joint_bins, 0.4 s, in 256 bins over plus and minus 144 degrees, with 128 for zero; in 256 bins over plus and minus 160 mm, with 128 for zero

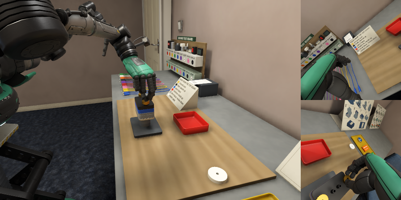R joints 126 6 -107 78 86 -104 126, 566 -13 957, 1 0 -100, 49 -87 0, 7, tips 15 36 124, 24 58 126, 6 58 125, -10 40 66, -21 39 60. L joints 98 78 -50 116 82 -92 35, 489 326 1067, 0 0 -100, -100 0 0, 96, tips 15 12 123, 21 -106 124, 4 -106 125, -12 -107 122, -28 -104 102. Torso joints 167. Camera 472 -537 1165, 19 90 -39, 98 -22 -3

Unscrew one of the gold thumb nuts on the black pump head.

130 138 127 143 120 144 107 19 129 129 128 128 128 128 128 128 128 128 128 128 128 128 128 128 128 128 128 128 128 128 255 128 128 128 128 128 128 128 128 128 128 128 128 128 128 128 128
